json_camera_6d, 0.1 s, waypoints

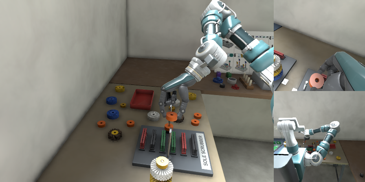R 110 73 616, -8 99 9, -99 -9 14, 18, tips 15 23 124, 16 67 125, 6 45 63, -10 42 56, -22 42 51. Base. Camera 538, 1 -89 -45
{"arm": {"position": [0.110, 0.073, 0.616], "rotation": [-0.151, 0.079, -0.985, -0.985, -0.091, 0.144], "gripper": 0.018, "thumb": [0.015, 0.023, 0.124], "index": [0.016, 0.067, 0.125], "middle": [0.006, 0.045, 0.063], "ring": [-0.010, 0.042, 0.056], "little": [-0.022, 0.042, 0.051]}, "base": [0.000, 0.000, 0.000]}

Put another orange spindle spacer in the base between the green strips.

{"arm": {"position": [0.107, 0.089, 0.600], "rotation": [-0.151, 0.080, -0.985, -0.985, -0.090, 0.144], "gripper": 0.004, "thumb": [0.016, 0.036, 0.121], "index": [0.017, 0.054, 0.122], "middle": [0.006, 0.045, 0.063], "ring": [-0.010, 0.042, 0.057], "little": [-0.022, 0.042, 0.051]}, "base": [0.000, 0.000, 0.000]}
